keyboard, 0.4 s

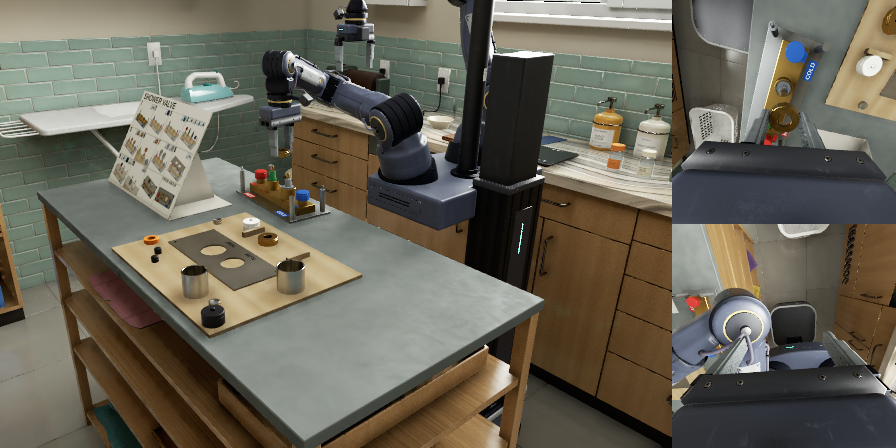R 59 217 1783, 0 100 0, 76 0 65, 110. L -142 403 1486, 1 100 0, -65 0 -76, 41. Base. Camera 563, 0 38 92, 100 -1 0

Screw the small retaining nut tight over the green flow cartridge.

L> a28 f45 w51 q14 x10
